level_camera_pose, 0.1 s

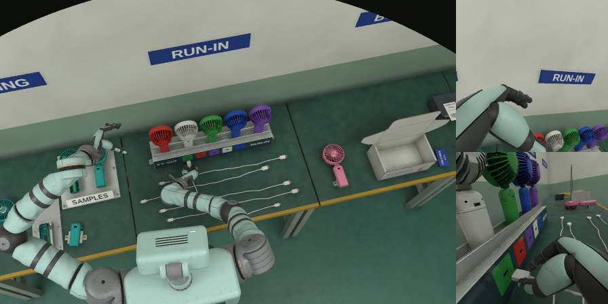R -129 1838 749, -15 59 79, 98 -1 20, 6, tips 13 26 104, 13 51 106, 5 37 53. L -309 1296 619, 76 59 27, 34 -1 -94, 81, tips 13 10 103, 18 -89 104, 3 -89 105. Base. Camera 1894, 2 91 41, 100 -2 0
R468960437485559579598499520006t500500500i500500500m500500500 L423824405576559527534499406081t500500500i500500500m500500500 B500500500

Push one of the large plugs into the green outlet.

R468959438484559579598499520000t501508498i501492498m500500501
